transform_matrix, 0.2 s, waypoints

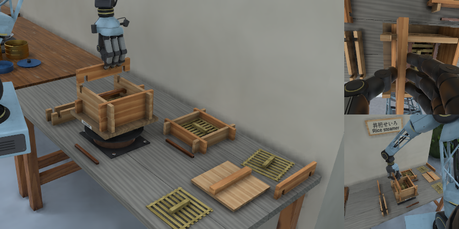R 540 279 303, 4 -10 -99, 26 -96 10, 9, tips 0 -18 176, 30 14 178, 0 14 179, -30 15 178. Base. Camera 79 -1117 847, 42 78 -46, 89 -44 6
matrix: 0.966 0.256 0.038 0.540 0.259 -0.961 -0.097 0.279 0.012 0.103 -0.995 0.303; gripper: 0.009; thumb: 0.000 -0.018 0.176; index: 0.030 0.014 0.178; middle: 0.000 0.014 0.179; ring: -0.030 0.015 0.178
base: 0.000 0.000 0.000

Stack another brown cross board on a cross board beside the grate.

matrix: 0.966 0.257 0.030 0.537 0.259 -0.960 -0.104 0.270 0.002 0.108 -0.994 0.294; gripper: 0.000; thumb: 0.000 -0.002 0.170; index: 0.030 0.006 0.176; middle: 0.000 0.006 0.176; ring: -0.030 0.009 0.175
